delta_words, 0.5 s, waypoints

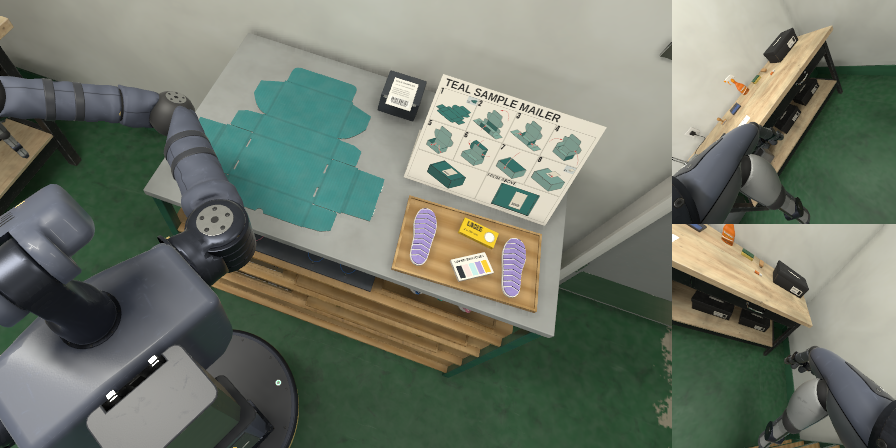R -628 804 596, 0 100 0, -71 0 70, 96, tips 15 -12 123, 21 106 124, 4 106 125, -13 107 122, -28 104 102. L -820 809 207, 0 100 0, 71 0 -70, 96, tips 15 12 123, 21 -106 124, 4 -106 125, -12 -107 122, -28 -104 102. Base. Camera 1856, 8 88 46, 100 -10 0

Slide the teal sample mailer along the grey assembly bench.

R right 0 L right 0 B500500324
